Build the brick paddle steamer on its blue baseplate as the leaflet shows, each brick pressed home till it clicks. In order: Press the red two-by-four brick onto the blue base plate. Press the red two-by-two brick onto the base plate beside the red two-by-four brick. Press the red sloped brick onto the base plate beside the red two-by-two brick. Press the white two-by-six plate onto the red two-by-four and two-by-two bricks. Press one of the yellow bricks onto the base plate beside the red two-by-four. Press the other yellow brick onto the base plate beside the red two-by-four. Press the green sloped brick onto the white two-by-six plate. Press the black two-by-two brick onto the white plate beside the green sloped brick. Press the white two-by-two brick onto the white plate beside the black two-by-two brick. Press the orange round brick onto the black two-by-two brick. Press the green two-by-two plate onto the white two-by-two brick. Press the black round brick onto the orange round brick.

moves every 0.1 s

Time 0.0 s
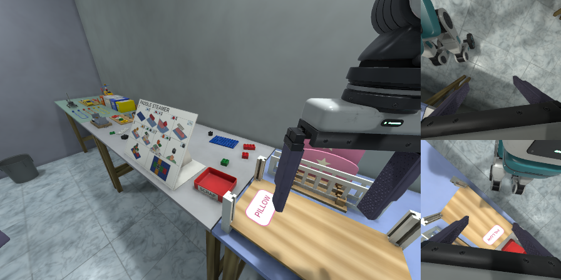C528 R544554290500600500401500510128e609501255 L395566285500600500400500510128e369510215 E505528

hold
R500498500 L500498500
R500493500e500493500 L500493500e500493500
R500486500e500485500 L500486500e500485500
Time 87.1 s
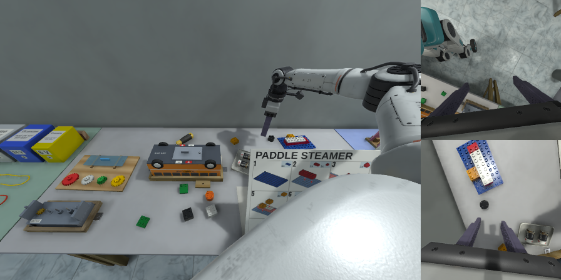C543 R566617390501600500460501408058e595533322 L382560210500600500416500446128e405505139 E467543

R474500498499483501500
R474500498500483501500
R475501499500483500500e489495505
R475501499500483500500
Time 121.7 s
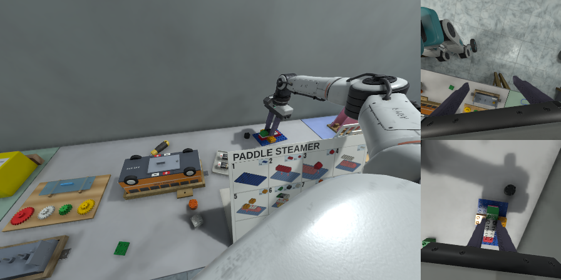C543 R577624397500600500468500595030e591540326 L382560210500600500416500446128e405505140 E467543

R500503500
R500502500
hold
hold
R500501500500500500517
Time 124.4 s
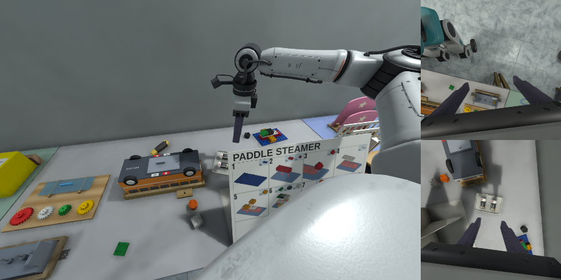C543 R522593354501600500521500598057e591526324 L382560210500600500416500446128e405505139 E467543

R468486460500511501500
R470486458500512500500
R471487457499512500500
R473487456499511500500e478484506
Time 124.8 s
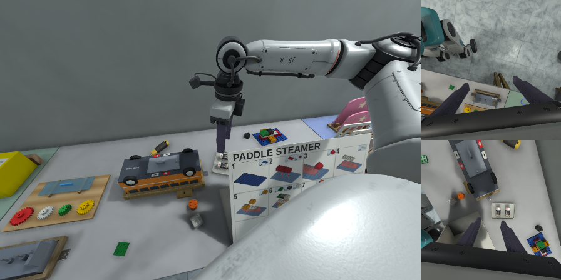C543 R508587335501600500538499593057e583522328 L382560210500600500416500446128e405505139 E467543

R475487455499511501500e477481504
R476489454499511501500
R476494453499511500500
R477500453499511500500
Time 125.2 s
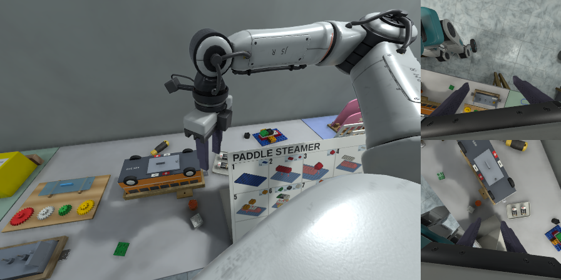C543 R497582315501600500552500585057e570514330 L382560210500600500416500446128e405505139 E467543

R478511455499511500500
R479522459500511501500
R483534468500512501500e465501503
R488543476499512501500e470509504
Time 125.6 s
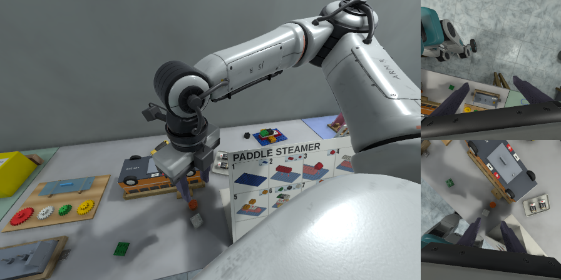C543 R488591297501600501566499575057e554511331 L382560210500600500416500446128e405505139 E467543

R493549485499511500500e473517505
R496551492499511500500e479522506
R498548496500511501500
R499542498500510501500
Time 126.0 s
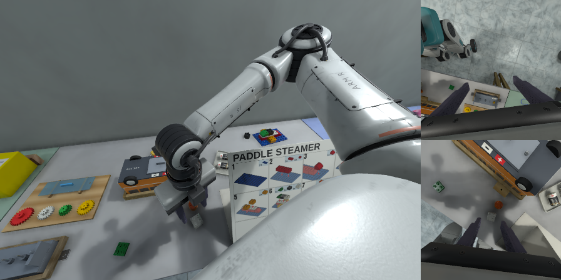C543 R486613292501600500578499562057e543520334 L382560210500600500416500446128e405505139 E467543

R500531500500509501500
R500520501500508501500
R500510500
R500502500500501500500
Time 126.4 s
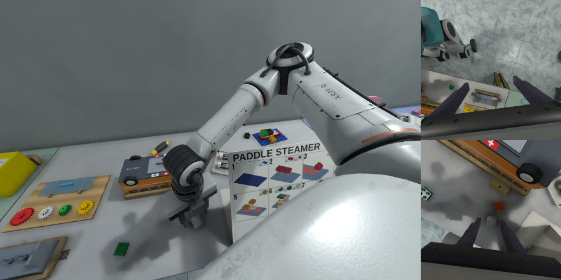C543 R486623292500600499584500554057e541527334 L382560210500600500416500446128e405505139 E467543

hold
hold
R502510500500501500500
R504520499
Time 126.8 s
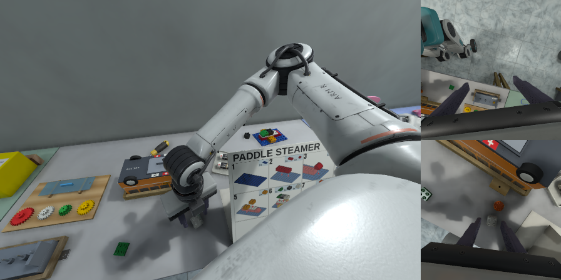C543 R486625292500600500585500553057e541528335 L382560210500600500416500446128e405505139 E467543

R503521499
R501517500501500501500e495506500
R500510500e497502500
hold
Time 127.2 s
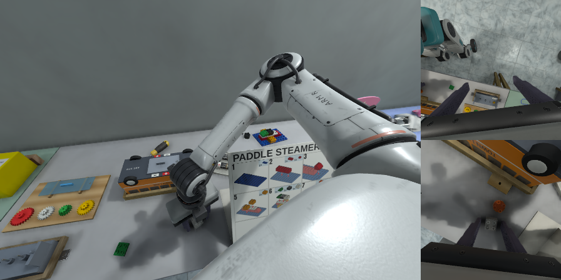C543 R487632292499600500585500553057e539531335 L382560210500600500416500446128e405505139 E467543

hold
R500499501500500500460
R500500500500500500460
R500500500500500500460
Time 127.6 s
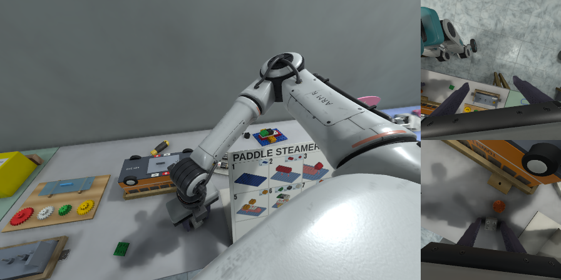C543 R487632292499600500585500553047e539531335 L382560210500600500416500446128e405505139 E467543

R500500500500500499460
R500500500500500500469
R500500500500500500500
hold
